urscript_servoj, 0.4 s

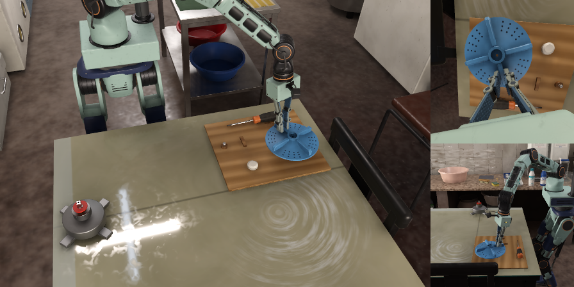R joints -42 61 19 66 -28 48 47, 467 515 95, 16 7 -98, 35 -94 -1, 11. Torso joints 404. Base. Camera 1370 12 1009, -68 20 -71, 26 96 2
servoj([-0.7267, 1.0713, 0.3270, 1.1556, -0.4968, 0.8355, 0.8287])
rq_move(234)
set_torso([0.404])
set_base([0.000, 0.000, 0.0000])

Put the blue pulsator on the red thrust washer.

servoj([-0.5503, 0.8577, 0.3166, 1.4826, -0.4706, 0.7188, 0.7876])
rq_move(254)
set_base([0.000, 0.000, -0.0002])
